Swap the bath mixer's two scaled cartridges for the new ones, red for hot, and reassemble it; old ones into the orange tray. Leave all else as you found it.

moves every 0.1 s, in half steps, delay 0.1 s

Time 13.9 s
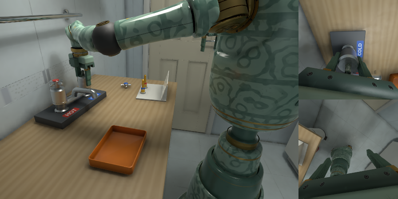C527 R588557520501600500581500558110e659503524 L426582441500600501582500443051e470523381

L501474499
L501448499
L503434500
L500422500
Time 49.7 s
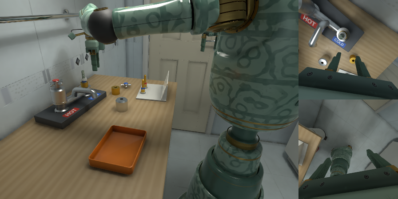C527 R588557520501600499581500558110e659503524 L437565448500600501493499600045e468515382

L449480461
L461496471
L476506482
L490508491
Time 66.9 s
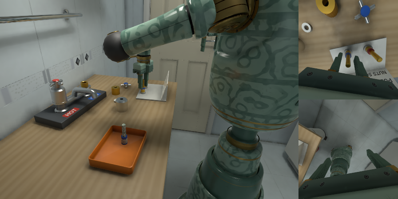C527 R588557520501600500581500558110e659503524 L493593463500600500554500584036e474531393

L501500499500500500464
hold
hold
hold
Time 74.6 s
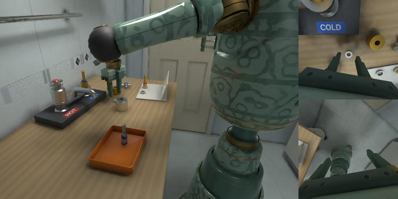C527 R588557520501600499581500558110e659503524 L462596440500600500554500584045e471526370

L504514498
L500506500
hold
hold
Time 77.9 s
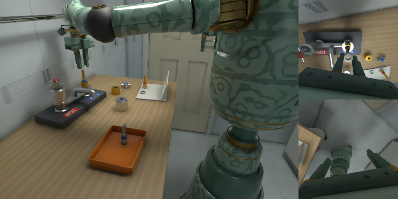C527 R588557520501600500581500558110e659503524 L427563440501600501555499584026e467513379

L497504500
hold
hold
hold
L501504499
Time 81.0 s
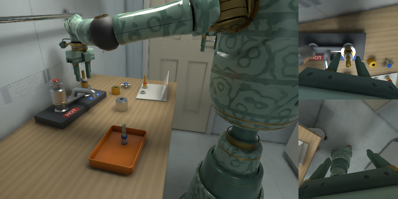C527 R588557520501600500581500558110e659503524 L427576440500600501554499584045e468519380

L513432509500498500515
L540444527500496500500
L562474544500492500500
L574506552500488500500
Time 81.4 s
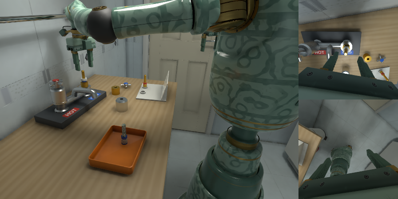C527 R588557520501600500581500558110e659503524 L432562444500600501553499585060e467514381

L574534552499486499500
L570550551499486499500
L565562547501486499500
L561570543503486500500
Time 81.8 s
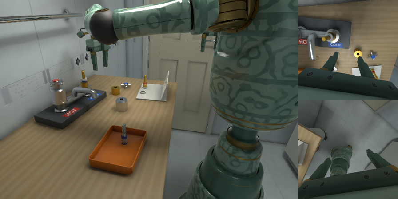C527 R588557520501600500581500558110e659503524 L445568454500600500545500589060e468516385

L550574534500486500500
L537574525500486500500
L524566516500488500500
L512552508501490501500
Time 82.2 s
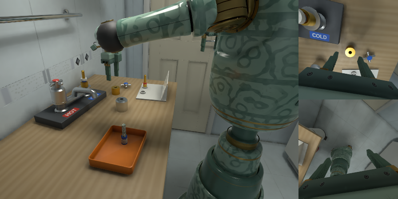C527 R588557520501600500581500558110e659503524 L456584462500600500535500594060e471524390

L506534502503494500500
L501518501
L500508500500500500500
hold
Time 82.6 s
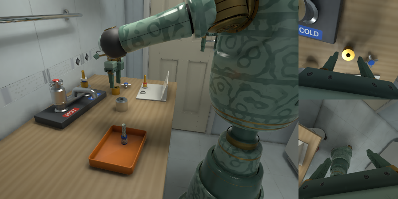C527 R588557520501600500581500558110e659503524 L457592463500600501531499595060e472528392

hold
hold
L501508499
L501520499
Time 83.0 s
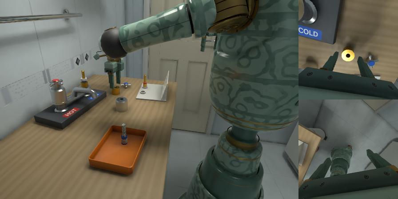C527 R588557520501600500581500558110e659503524 L457593463500600501531499595060e473528392

L501534499
L500540500
L500534500
L501524499
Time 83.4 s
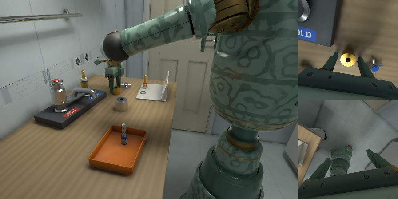C527 R588557520501600500581500558110e659503524 L457600463500600500531500595060e474531393

L501514499
L500506500
hold
hold
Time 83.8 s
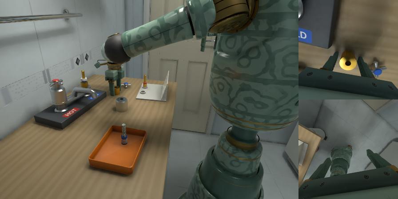C527 R588557520501600500581500558110e659503524 L457603463500600500531500595060e475533393

L501500499500500500460
L501500499500500500460
L501498499500500500460
L500498500500500500490
L500496500500500500490
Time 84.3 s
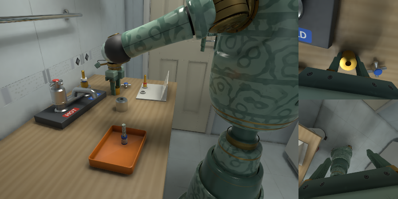C527 R588557520501600500581500558110e659503524 L457603463500600500531500595041e475533393

L500488500500500500490
L500478500500498500500
L499458499500492500500
L497440495500484500500
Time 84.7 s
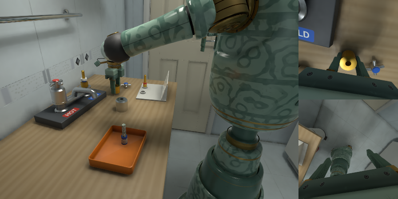C527 R588557520501600499581500558110e659503524 L457600463500600500529500596041e474532393

L491422492500476500500
L484408488500468500500
L475406480500464500500
L463410473500464500500
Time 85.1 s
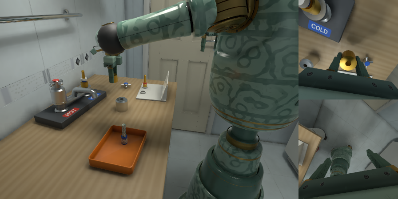C527 R588557520501600499581500558110e659503524 L455583461500600501511499599041e471524390

L452422463499464499500
L444430458499464499500
L435442453500464500500
L432454450500464500500
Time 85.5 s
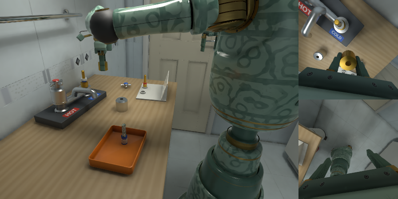C527 R588557520501600499581500558110e659503524 L444567453500600501484500599041e468515385

L433470449500464500500
L439484454500466500500
L450496463499472501500
L464502474499480501500
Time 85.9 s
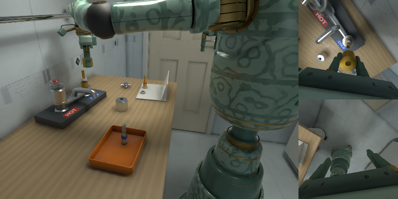C527 R588557520501600500581500558110e659503524 L430561443501600501460500592041e467511380

L481506486500490503500
L491506492501496501500
L496504496
L500502497
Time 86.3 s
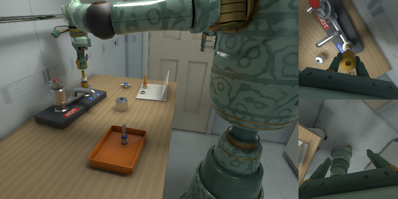C527 R588557520501600500581500558110e660503524 L426563441500600501453499588041e467511379

hold
hold
hold
L501504501
L503510500
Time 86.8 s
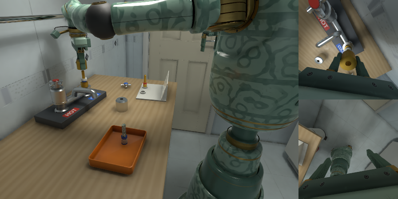C527 R588557520501600500581500558110e659503524 L426563440500600501453499588041e467511379

L503518500
L501524499
L500540500
L500552500
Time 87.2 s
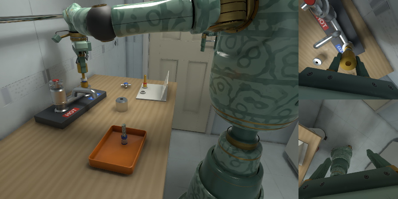C527 R588557520501600500581500558110e659503524 L427568441500600501453499588041e467513379

L500542500
L503524500
L503508500
hold
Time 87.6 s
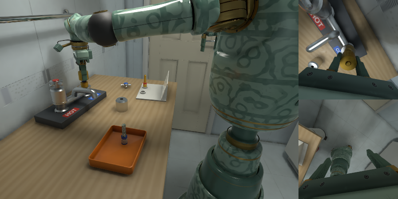C527 R588557520501600500581500558110e659503524 L427576441500600501453499588041e468516380

L500498500
hold
L500500500
L501512499
L501526499
L500526500
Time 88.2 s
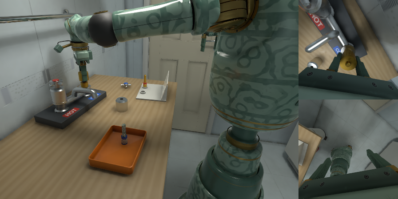C527 R588557520501600500581500558110e659503524 L427577441500600501453499588041e468517380

L500520500500504500500
L501510499500522500500
L501502501500548500500
L501502501500578500500
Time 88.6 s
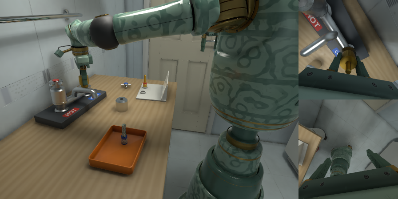C527 R588557520501600500581500558110e659503524 L427581441500600501459499591040e468519381

L501502501500600500500
L501502501500612500500
L501502501500614500500
L501502501500612500500
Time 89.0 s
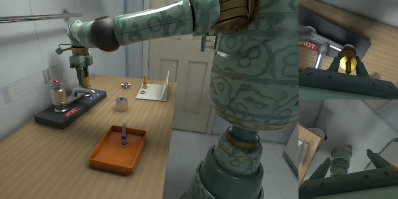C527 R588557520501600500581500558110e659503524 L427581440500600501534499594040e469521381

L501502501500614500500
L501502501500614500500
L503502503500614500500
L503502503500614500500
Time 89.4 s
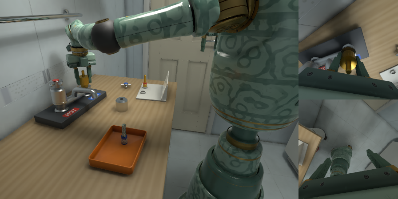C527 R588557520501600500581500558110e659503524 L426581440500600501592500540040e469522381

L503502503500614500500
L503502503500614500500
L503502503500614500500e500502503
L503502503500614500500
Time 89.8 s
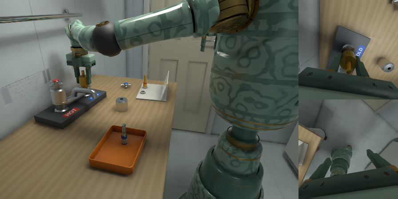C527 R588557520501600500581500558110e659503524 L426581440500600501592500461040e470523381

L503502503500614500500
L503502503500614500500
L503502503500614500500
L504502501500614500500
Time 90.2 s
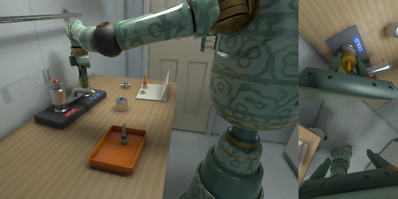C527 R588557520501600500581500558110e659503524 L426581440500600501543501410040e470524382

L504502501500614500500
L504502501500614500500
L504502501500614500500
L504502501500614500500
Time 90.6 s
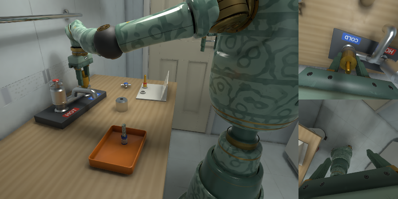C527 R588557520501600500581500558110e659503524 L426581441500600501454501411040e471526382

L504502501500606500500
L504502501500570500500
L504502501500528500500
hold
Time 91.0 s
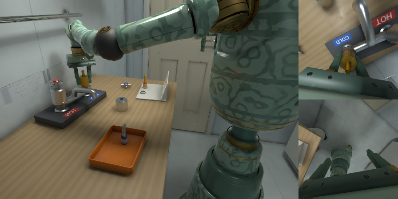C527 R588557520501600500581500558110e659503524 L426581441500600501413501451040e471527382

hold
L503502500500502500510
hold
hold
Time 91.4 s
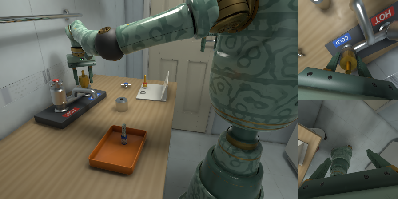C527 R588557520501600499581500558110e660503524 L427582441500600501411501454050e471527382

hold
L500500500500476500500
L500500500500434500500
L500498500500404500500
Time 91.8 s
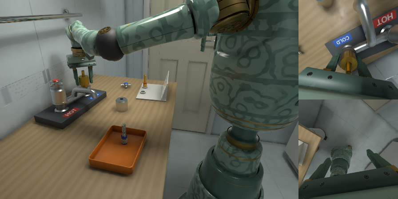C527 R588557520501600500581500558110e660503524 L427582441500600501418501443050e471527382

L501498499500394500500
L501498499500394500500e494488498
L500498500500392500500
L500498500500392500500
